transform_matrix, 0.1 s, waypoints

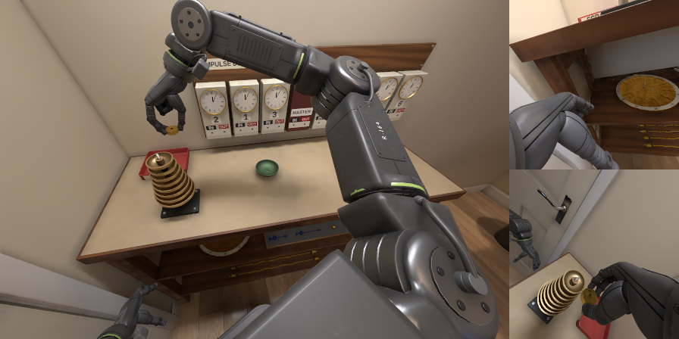R 520 -81 1103, 0 -1 -100, 31 95 -1, 20, tips 13 25 104, 20 59 105, 5 56 104, -9 35 47, -18 35 43. L 336 139 705, 1 -43 -90, -100 -5 1, 81, tips 13 10 103, 18 -89 104, 3 -89 105, -11 -90 102, -24 -88 86. Base. Head -33 44. Camera 121 -45 1310, 60 -40 -70, -55 -83 0
right matrix: -0.951 0.309 0.003 0.520 0.309 0.951 -0.008 -0.081 -0.005 -0.007 -1.000 1.103; gripper: 0.020; thumb: 0.013 0.025 0.104; index: 0.020 0.059 0.105; middle: 0.005 0.056 0.104; ring: -0.009 0.035 0.047; little: -0.018 0.035 0.043
left matrix: 0.056 -0.998 0.010 0.336 -0.902 -0.055 -0.428 0.139 0.428 0.015 -0.904 0.705; gripper: 0.081; thumb: 0.013 0.010 0.103; index: 0.018 -0.089 0.104; middle: 0.003 -0.089 0.105; ring: -0.011 -0.090 0.102; little: -0.024 -0.088 0.086
base: 0.000 0.000 0.000
head: -0.585 0.773

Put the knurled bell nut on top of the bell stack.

right matrix: -0.982 0.187 0.003 0.514 0.187 0.982 0.004 -0.032 -0.002 0.005 -1.000 1.092; gripper: 0.006; thumb: 0.015 0.042 0.098; index: 0.019 0.048 0.102; middle: 0.005 0.049 0.101
left matrix: 0.056 -0.998 0.010 0.336 -0.902 -0.055 -0.429 0.139 0.429 0.015 -0.903 0.705
head: -0.576 0.771
